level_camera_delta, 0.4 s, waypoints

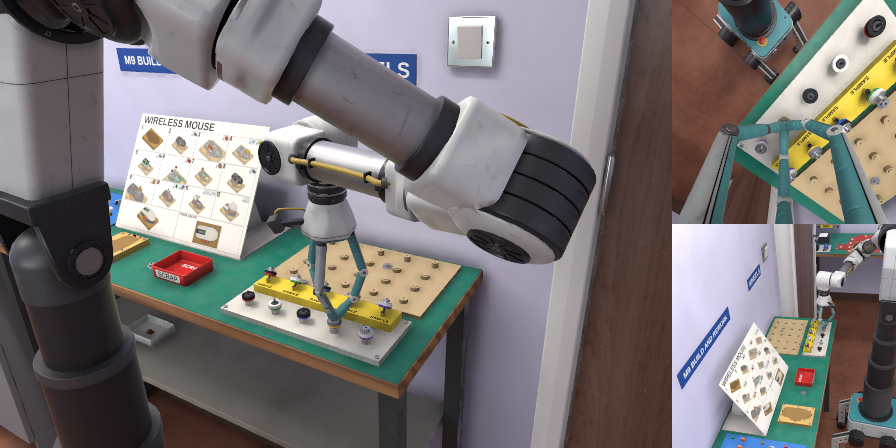R -27 495 765, 0 100 0, 35 0 94, 0, tips 0 -4 198, 6 4 199, -6 4 199. Camera 545, -2 40 92, 100 5 0

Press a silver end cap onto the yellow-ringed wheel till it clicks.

R500501500500500500521t500487502i510505501m491505501
